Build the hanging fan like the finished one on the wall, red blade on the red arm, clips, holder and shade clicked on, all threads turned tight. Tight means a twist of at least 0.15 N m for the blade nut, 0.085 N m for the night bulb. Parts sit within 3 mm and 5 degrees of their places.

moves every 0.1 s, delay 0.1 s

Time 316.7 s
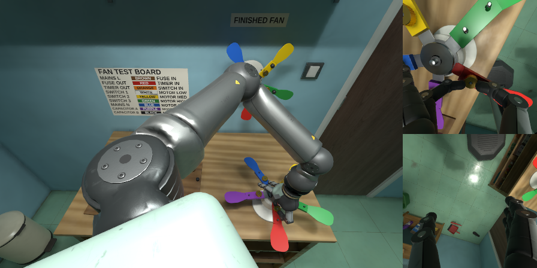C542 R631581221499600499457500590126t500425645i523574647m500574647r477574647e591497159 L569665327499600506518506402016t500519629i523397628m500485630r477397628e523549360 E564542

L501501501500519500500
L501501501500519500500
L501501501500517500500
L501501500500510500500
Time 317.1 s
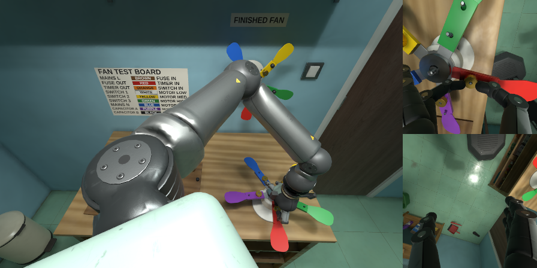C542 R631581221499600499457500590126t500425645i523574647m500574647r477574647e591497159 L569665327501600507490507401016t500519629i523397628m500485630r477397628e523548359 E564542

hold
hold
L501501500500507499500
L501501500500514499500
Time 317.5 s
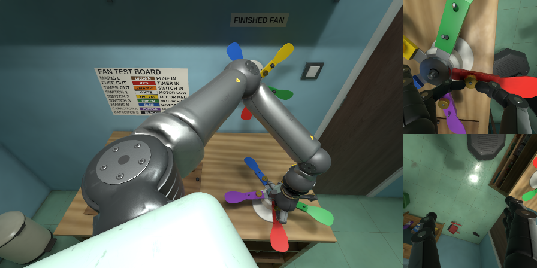C542 R631581221499600499457500590126t500425645i523574647m500574647r477574647e591497159 L569665327501600506483507402016t500519629i523397628m500485630r477397628e522547359 E564542

L501501500501517500500
L501501500501516500500
L501501500500510500500
hold
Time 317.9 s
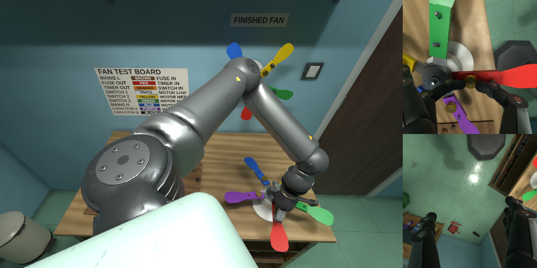C542 R631581221499600499457500590126t500425645i523574647m500574647r477574647e591497159 L569665327503600506460507408016t500519629i523397628m500485630r477397628e522546359 E564542

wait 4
Lt500489494m500516491
L500501500500498500500t500501500m500501500
Lm500500501
Lt500501500m500499500
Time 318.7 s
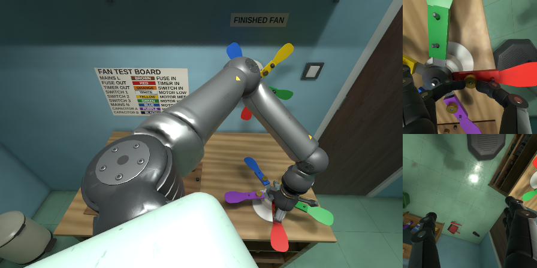C542 R631581221499600499457500590126t500425645i523574647m500574647r477574647e591497159 L569665327503600506460507409016t500519629i523397628m500485630r477397628e522546359 E564542

L500500499t500501500m500498500
L499500499500498499500t500501500m500498500
L499499499500485499500t500505500m500494500
L498497500500472500500t500508500m500491500
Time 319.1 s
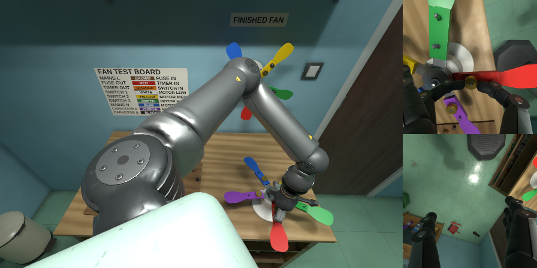C542 R631581221499600499457500590126t500425645i523574647m500574647r477574647e591497158 L569665327503600506461507408020t500521629i523397628m500484630r477397628e522546359 E564542

L498497500500465500500t500509500i500501500r500500501
L498498500500463500500t500505500e502504499
L498499499500463500500t500501500
L499498499500464499500i500499500
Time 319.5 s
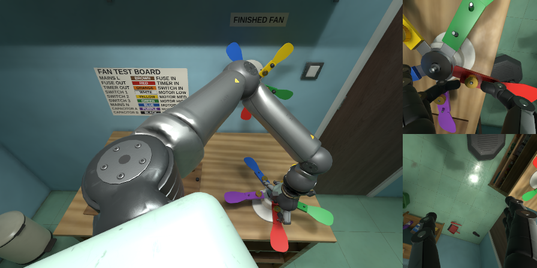C542 R631580221499600499457500590126t500425645i523574647m500574647r477574647e590497158 L569664327500600507508507401035t500528629i523398629m500476630r477396628e522548359 E564542

L498499499499464499500i500501501r500499499
L498500500499464500500i500500501
L498500500500463500500
L499499499500463500500i500498498
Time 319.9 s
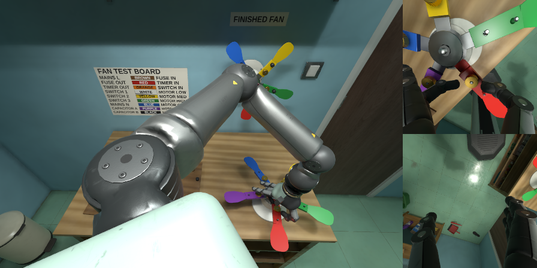C542 R631580221499600499457500590126t500425645i523574647m500574647r477574647e590496158 L568664327496600505559506419035t500528629i523399630m500475630r477399630e521551360 E564542

L499499499500464500500i500498498e499504500
L499499499500464499500
L499499499500463499500i500498498
L497500499499463500500
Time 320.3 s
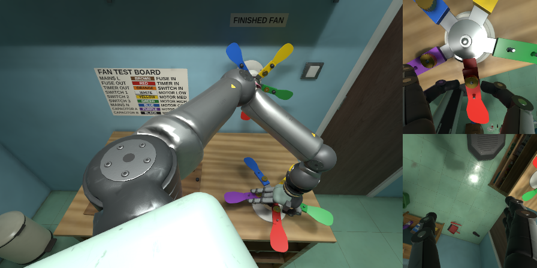C542 R631581221499600499457500590126t500425645i523574647m500574647r477574647e591497158 L568665327494600503592506462035t500528629i523399631m500475630r477399630e520554360 E564542

L499499499499464500500
L499500499500464500500
L499500500500463499500
L499499499499463499500e495504503
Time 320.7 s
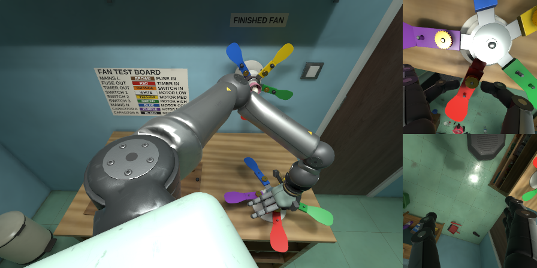C542 R631581221499600499457500590126t500425645i523574647m500574647r477574647e591497158 L568665327493600499598507516035t500528629i523399631m500475630r477399630e518558361 E564542

L499499499499464500500
L499499500500464500500
L499499499500464500500
L500499499500463499500
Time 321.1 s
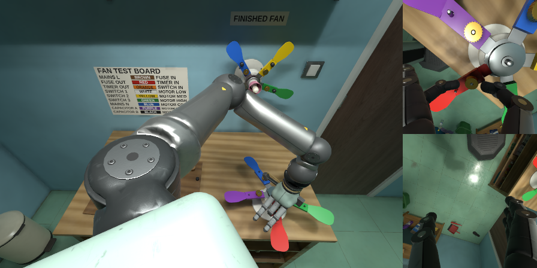C542 R631579221499600499457500590126t500425645i523574647m500574647r477574647e590496158 L568663327495600496575507565035t500528629i523399631m500475630r477399630e515559363 E564542

L500500499499464499500
L499501499499466500500
L499502499500479500500
L499502500500493500500
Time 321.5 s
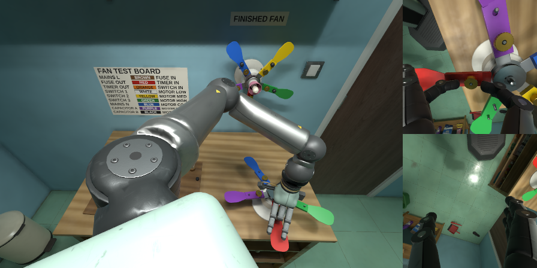C542 R631580221499600499457500590126t500425645i523574647m500574647r477574647e590496158 L568664326498600493531507595035t500528629i523399631m500475630r477399630e511562364 E564542

L499501500500499500500
hold
L499499499
hold
hold
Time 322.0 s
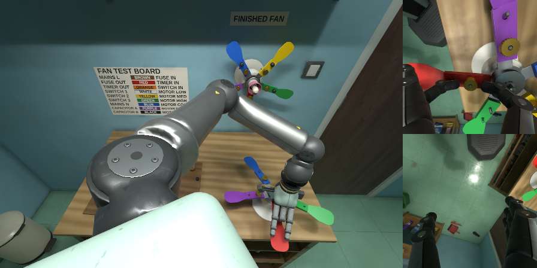C542 R631580221499600499457500590126t500425645i523574647m500574647r477574647e590496158 L568664327499600494525507597035t500528629i523399631m500475630r477399630e511563364 E564542

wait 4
L501499499t500496500i500498498m500503501r500499499
L502499499500501500500t500493500m500506501
L501499499t500490500m500510500
Lt500489500m500511500
